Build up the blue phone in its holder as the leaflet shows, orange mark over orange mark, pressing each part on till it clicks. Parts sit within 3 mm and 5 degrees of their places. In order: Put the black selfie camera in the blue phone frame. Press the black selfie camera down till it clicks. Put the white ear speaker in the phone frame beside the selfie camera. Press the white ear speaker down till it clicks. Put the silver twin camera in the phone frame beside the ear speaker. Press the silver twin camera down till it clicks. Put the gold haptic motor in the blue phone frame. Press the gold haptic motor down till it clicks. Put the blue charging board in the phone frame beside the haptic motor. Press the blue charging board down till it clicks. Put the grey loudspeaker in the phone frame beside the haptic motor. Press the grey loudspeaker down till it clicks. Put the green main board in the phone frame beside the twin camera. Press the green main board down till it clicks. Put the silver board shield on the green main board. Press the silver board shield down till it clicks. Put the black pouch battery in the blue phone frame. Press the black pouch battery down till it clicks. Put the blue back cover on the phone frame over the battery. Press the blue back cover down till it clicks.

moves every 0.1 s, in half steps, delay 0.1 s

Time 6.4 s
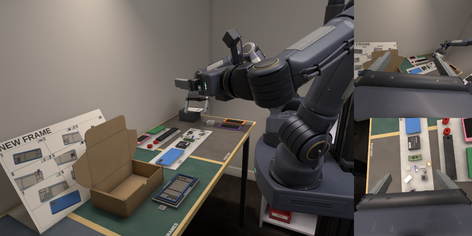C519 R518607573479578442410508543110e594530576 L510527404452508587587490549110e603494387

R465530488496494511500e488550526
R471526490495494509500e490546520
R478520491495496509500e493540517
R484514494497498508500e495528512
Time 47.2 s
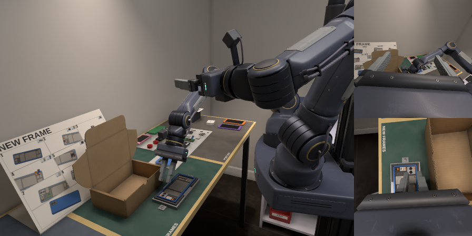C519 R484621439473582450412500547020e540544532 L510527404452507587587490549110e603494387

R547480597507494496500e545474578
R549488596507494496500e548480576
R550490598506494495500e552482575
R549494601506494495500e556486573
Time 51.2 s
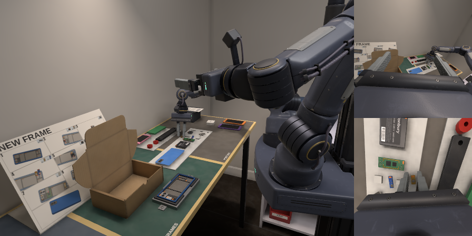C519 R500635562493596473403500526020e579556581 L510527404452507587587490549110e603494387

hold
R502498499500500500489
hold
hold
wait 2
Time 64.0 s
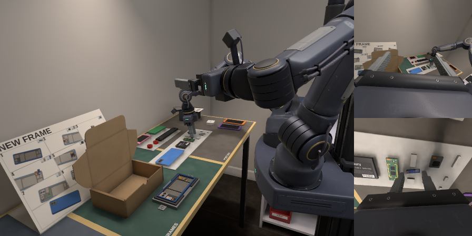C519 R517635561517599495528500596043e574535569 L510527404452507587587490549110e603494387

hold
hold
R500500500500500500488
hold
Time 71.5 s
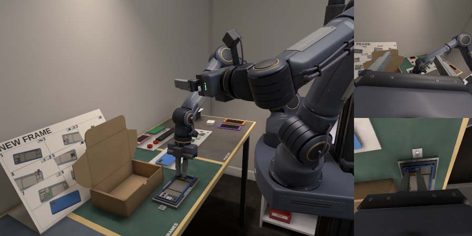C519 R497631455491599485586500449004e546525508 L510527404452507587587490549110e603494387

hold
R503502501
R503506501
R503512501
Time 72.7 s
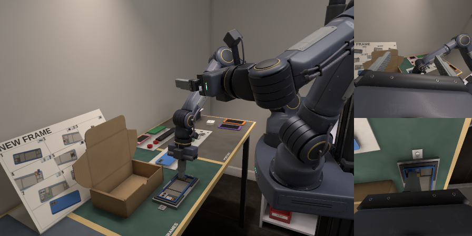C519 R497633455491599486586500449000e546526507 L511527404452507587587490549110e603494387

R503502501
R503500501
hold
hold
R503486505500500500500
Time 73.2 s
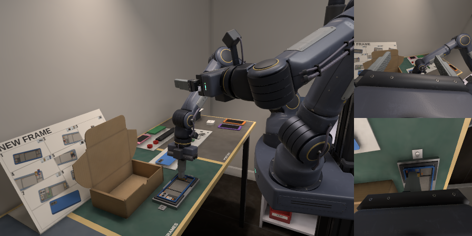C519 R497632455492599486586500449000e546526507 L510527404452507587587490549110e603494387

R503472512502496499534
R506460526504490498500
R508456547507482496500
R511458577513472494500
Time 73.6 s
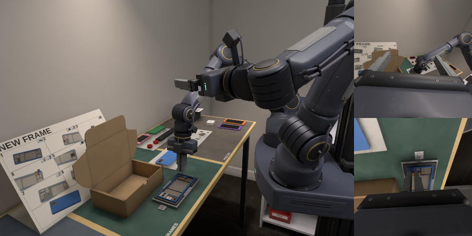C519 R498625461494599488590500456020e549522512 L510527404452507587587490549110e603494387

R513462600517464494500
R514470611520458495500
R516480615522456494500
R516488615522456496500
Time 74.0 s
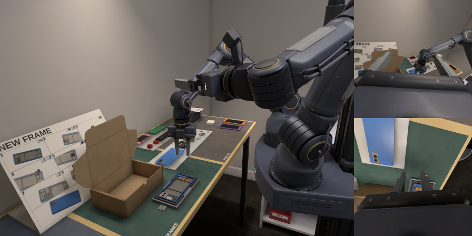C519 R501619484500600502599500485034e554519523 L510527404452507587587490549110e603494387

R514490616521456498500
R516494619522456500500
R517498616521458503500
R517500616522456505500
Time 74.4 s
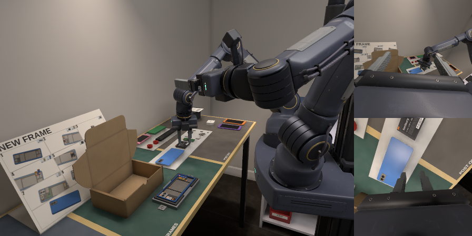C519 R504617509497598518598500518034e561515532 L510527404452507587587490549110e603494387

R515502613521456507500
R516504615520456508500
R515506613520458508500
R516508615519458511500
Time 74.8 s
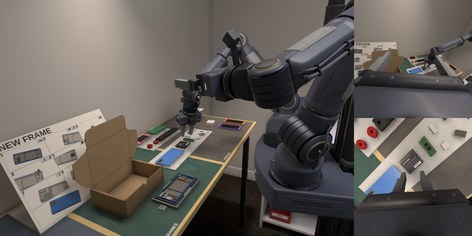C519 R507619535483594530587500549034e570511540 L510527404452507587587490549110e603494387

R513510609518458514500
R514512611516458514500
R515514608514460515500
R513514605514462515500
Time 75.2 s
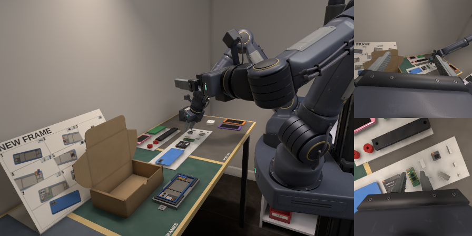C519 R510621559464587532567500574034e580509547 L510527404452507587587490549110e603494387

R513518596511462514500e531514545
R512518579509470513500e531522554
R509518556507478510500e527526551
R503512530504488505500e517520534
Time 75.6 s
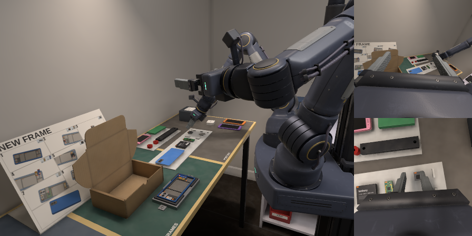C519 R512626576450582528549500587034e586513557 L510527404452507587587490549110e603494387

R503508514502494504500e511514522
Re504506509
hold
hold
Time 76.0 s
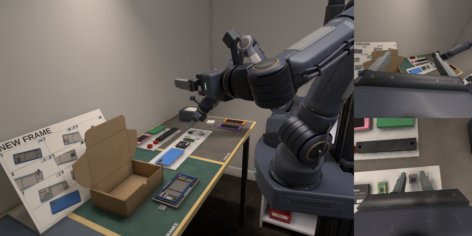C519 R512627578448581527547500589034e587515560 L510527404452507587587490549110e603494387

hold
hold
hold
R501498497
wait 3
R502508499
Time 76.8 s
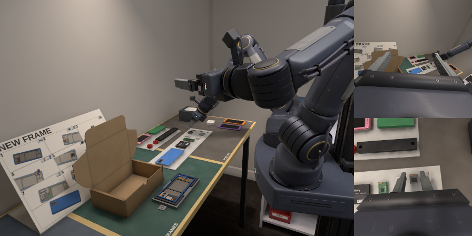C519 R512627577448581527547500589034e587515560 L510527404452507587587490549110e603494387

R502518499
R502520499
R502516499
R502512499
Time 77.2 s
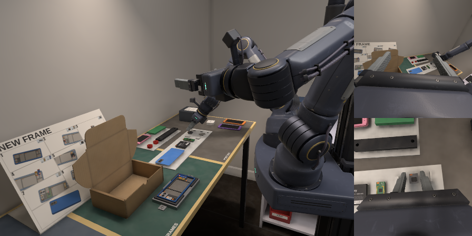C519 R512631577448581527547500588034e586519563 L510527404452508587587490549110e603494387

R501506502
R502504499
hold
hold
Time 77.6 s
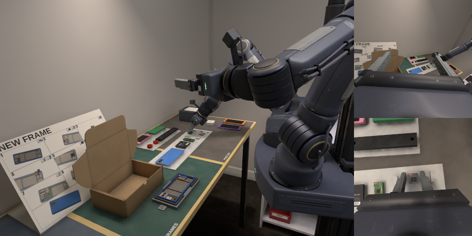C519 R512633577448581527547500588034e586520565 L510527404452507587587490549110e603494387

hold
R502498499500500500487
hold
hold
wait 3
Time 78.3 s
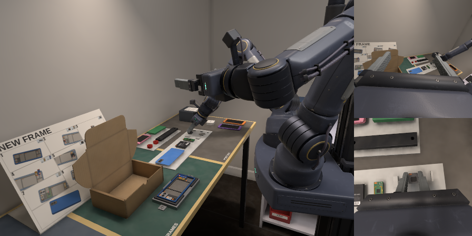C519 R512633577448581527547500588024e586520564 L510527404452507587587490549110e603494387

hold
R502500499500500500497
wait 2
R502490499
R502478495
R502466481
R500456464
R497452439
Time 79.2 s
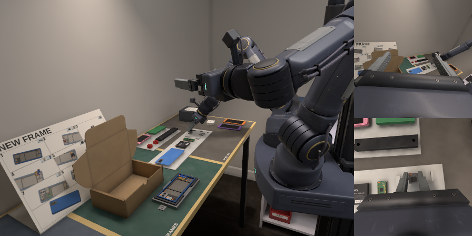C519 R512627575448581527547500589024e587514559 L510527404452508587587490549110e603494387

R495454413
R496462400500502500500
R495470394
R496480395
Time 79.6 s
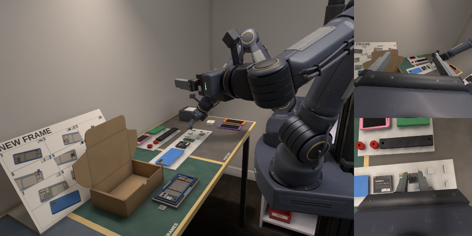C519 R510618556448581528547500588024e586508549 L510527404452507587587490549110e603494387

R494482392
R495488394
R494490392500502500500
R495494394
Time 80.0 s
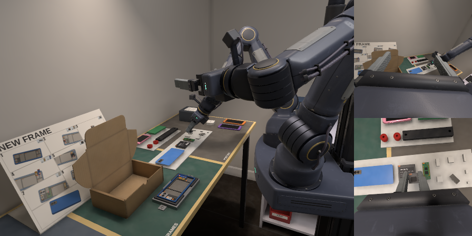C519 R509615529448581528548500588024e579507542 L510527404452507587587490549110e603494387

R494496392
R496498395
R495500394
R494502392
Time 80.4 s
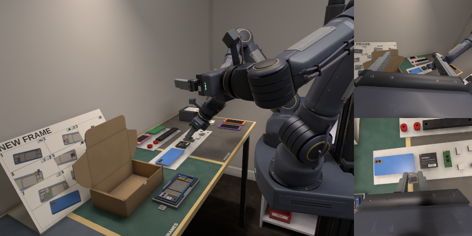C519 R507615508448581528548500588024e567509531 L510527404452507587587490549110e603494387

R494504392
R495506394500502500500
R494508392
R496512395e457534430
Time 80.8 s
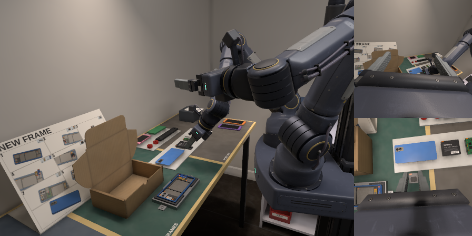C519 R506616484449581529549500587024e557514516 L510527404452507587587490549110e603494387

R496516395
R495522398
R496526400
R497528426
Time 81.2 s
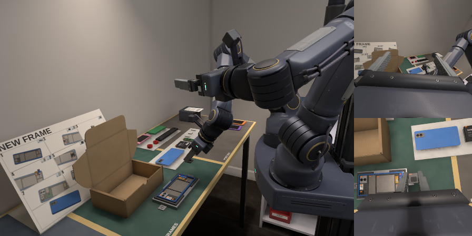C519 R504621461449581529549500587024e549523498 L510527404452507587587490549110e603494387

R500526455
R501520479
R501512493
hold
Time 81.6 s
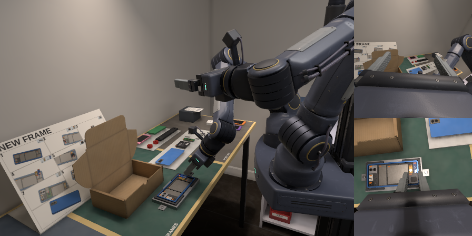C519 R504626452449581529549500587024e547527492 L510527404452507587587490549110e603494387

R501500502500502500500
hold
hold
hold
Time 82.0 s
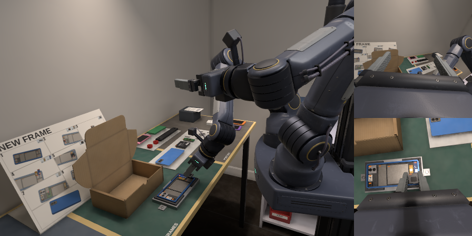C519 R503626452449581530550500587024e547527492 L510527404452507587587490549110e603494387

hold
R504498503
R504498505
hold
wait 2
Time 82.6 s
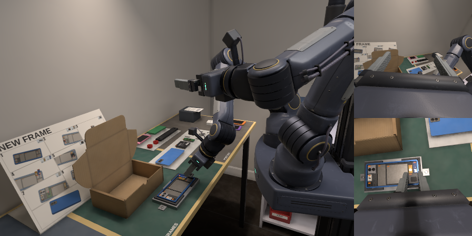C519 R504626452449581530550500587024e547527492 L510527404452507587587490549110e603494387

R501508502
R501518502499498503500
R503518501
R503514501501500502500
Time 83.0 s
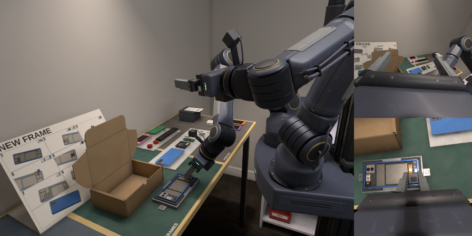C519 R504629452448580529549500587024e546529491 L510527404452507587587490549110e603494387

hold
R503502501
R503500501
R503500501500500500505
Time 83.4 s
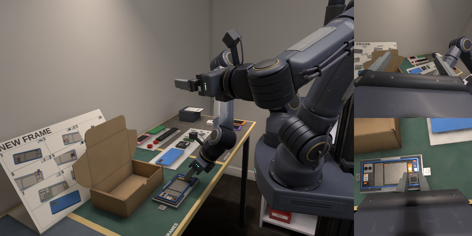C519 R504631452448580530550500587024e546529490 L510527404452507587587490549110e603494387

hold
hold
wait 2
R501496502
R501494502
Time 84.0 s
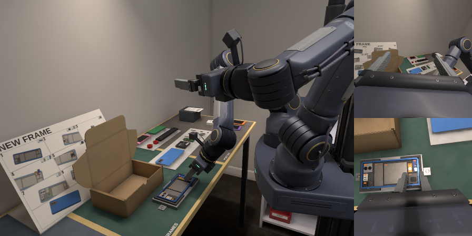C519 R504631452448580530550500587029e546529490 L510527404452507587587490549110e603494387

R503494501
hold
hold
hold
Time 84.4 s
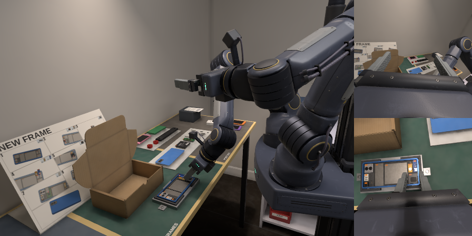C519 R504630452448580530550500587029e546529491 L510527404452507587587490549110e603494387

R501498502500500500478
hold
hold
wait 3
R503498501500500500495
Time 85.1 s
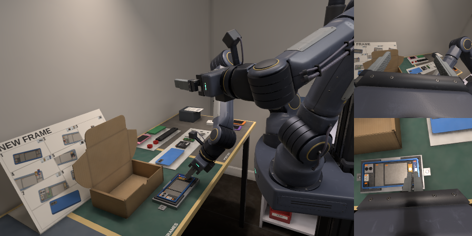C519 R504630452448580530550500587004e546529491 L510527404452507587587490549110e603494387

hold
R502500499
R503504501
R503510501
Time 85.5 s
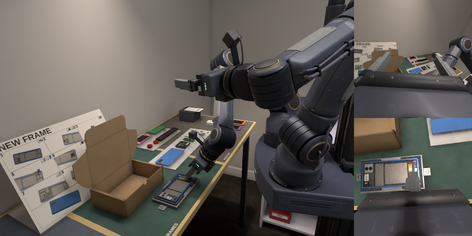C519 R504630452448580530550500587000e546529490 L510527404452507587587490549110e603494387

R503514501
R503514501
R503518501
R503520501
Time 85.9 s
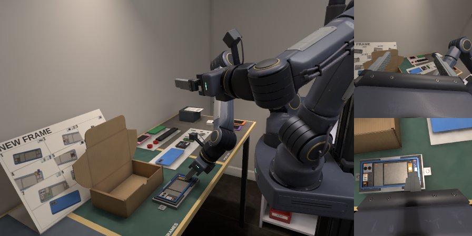C519 R504631452447579530550500587000e545530489 L511527404452507587587490549110e603494387

R503520501
R503516501
R503510501
R503504501
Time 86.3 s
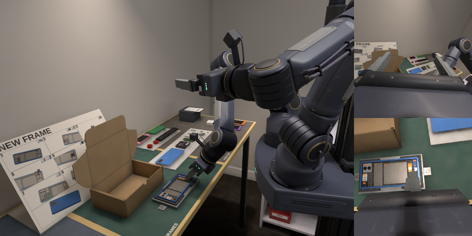C519 R504631452447579530550500587000e545530489 L511527404452507587587490549110e603494387

R503500501
hold
hold
R502488504
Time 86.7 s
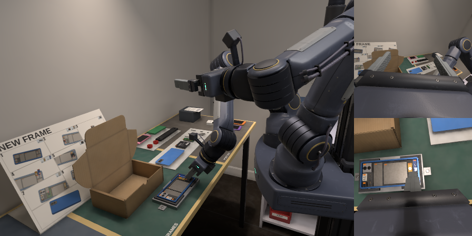C519 R504631452448580530550500587000e545530490 L510527404452507587587490549110e603495387

R503474510498500501535
R503464525
R505460542
R505462569
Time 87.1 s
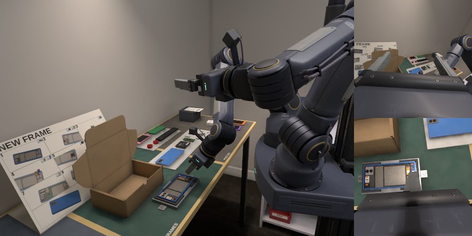C519 R504624457448580529550501587003e548524496 L510527404452507587587490549110e603494387

R506468590499498498500
R506476599
R508482603
R507490601e528478575
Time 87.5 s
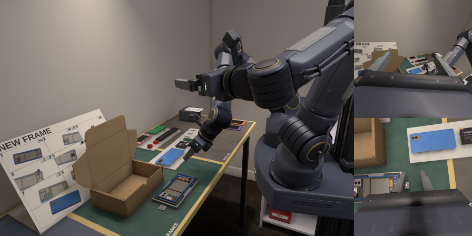C519 R505619478448581528549501587035e554516512 L510527404452507587587490549110e603494387

R506494604
R508498603500498500500
R509500605
R509502600
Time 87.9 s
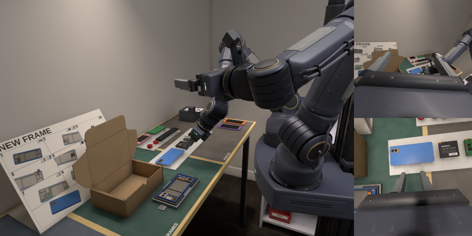C519 R506619500448581528548501588035e562512528 L510527404452507587587490549110e603494387

R507506601
R507508601
R506508604502498499500
R507510601
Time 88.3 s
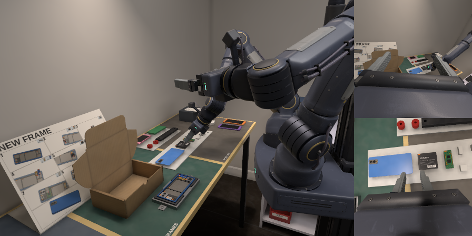C519 R507620523448581528547500588035e571510539 L510527404452507587587490549110e603494387

R508514603
R507518601
R506518595500498500500
R506518575
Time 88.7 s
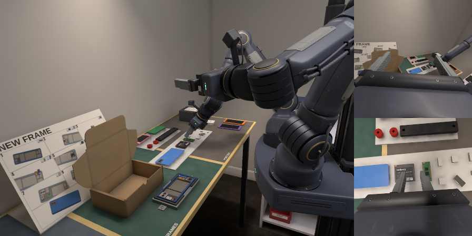C519 R508624544448581528546500589035e577512548 L510527404452507587587490549110e603494387

R505518551
R503514525
R503508510
hold
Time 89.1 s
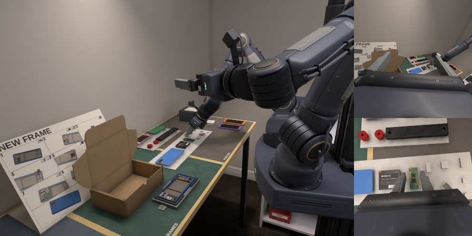C519 R509628552448581527546500589035e577514552 L510527404452507587587490549110e603494387

hold
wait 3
R501498497
hold
hold
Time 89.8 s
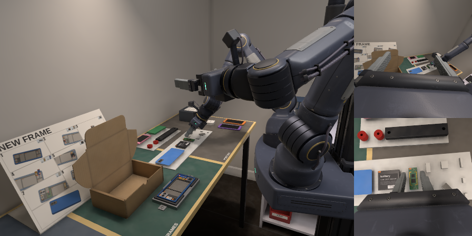C519 R508628552448581528546500589035e577514552 L510527404452507587587490549110e603494387

hold
R502508499
R500516500
R501520502
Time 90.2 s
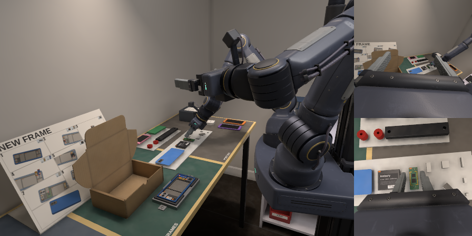C519 R508630552448581528546499589035e576515553 L510527404452507587587490549110e603494387

R503518501
R503512501
R502508499
hold
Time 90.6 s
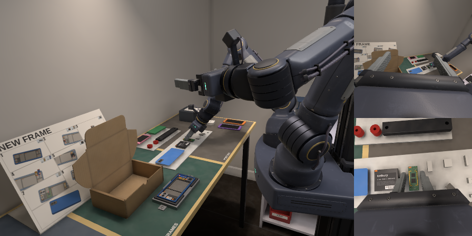C519 R508633552448581528546500589035e574518555 L510527404452507587587490549110e603494387

hold
R502500499500500500487
hold
hold
R503498501
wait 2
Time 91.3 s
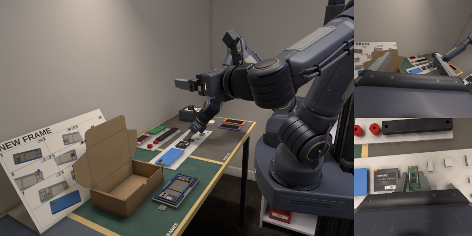C519 R508633552448581528546500589025e574518555 L510527404452507587587490549110e603494387

hold
R502498499500500500497
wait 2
R502490499
R500480496
R500466482
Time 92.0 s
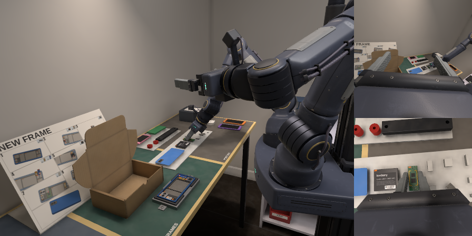C519 R508632552448581527546500589025e575517554 L510527404452507587587490549110e603494387

R499458465
R501454437
R507456414500502500500
R513462400
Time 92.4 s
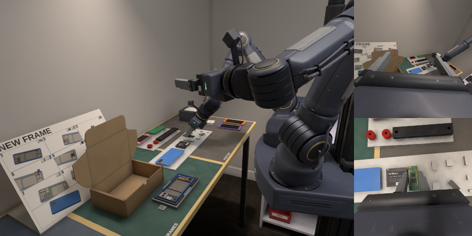C519 R508623541448581528546500589025e577510545 L510527404452507587587490549110e603494387

R519472397
R520480395
R520484395
R517488394500502500500
